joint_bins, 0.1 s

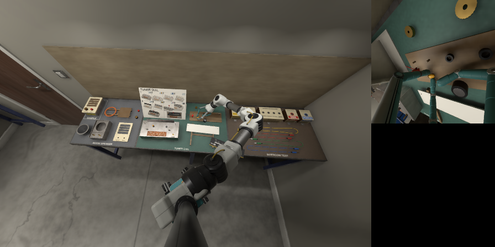R joints 55 83 -88 70 -42 58 -43, 474 -506 16, 23 51 -83, -96 -1 -28, 19, tips 0 -16 200, 14 8 146, -13 7 200. Torso joints 436. Base. Head -35 62. Camera 33 -50 1079, 38 -26 -89, -57 -82 0

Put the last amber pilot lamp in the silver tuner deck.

128 128 128 128 128 128 128 26 128 130 128 128 128 128 129 128 128 128 128 128 128 128 128
